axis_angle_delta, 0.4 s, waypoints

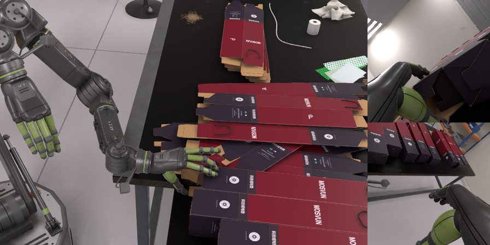R 488 76 1055, 0 0 -100, 100 0 0, 96, tips 15 -12 123, 21 106 124, 4 106 125, -13 107 122, -28 104 102. L 664 401 831, 51 54 -67, -44 -50 -74, 95, tips 19 4 125, 24 -105 124, 4 -108 126, -18 -144 98, -31 -112 97. Camera 1267 -190 1768, -57 50 -65, 64 77 4

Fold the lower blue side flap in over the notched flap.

right position: 0.1 0.1 -0.1; rotation: -0.61 0.69 0.39 0.1
left position: 0.2 0.4 -1.3; rotation: 0.98 -0.17 -0.02 2.1; gripper: 9.5; thumb: -1.4 0.5 -0.3; index: 0.0 0.7 0.2; middle: 0.0 0.2 0.0; ring: 0.0 0.0 0.0; little: -0.1 0.0 0.0
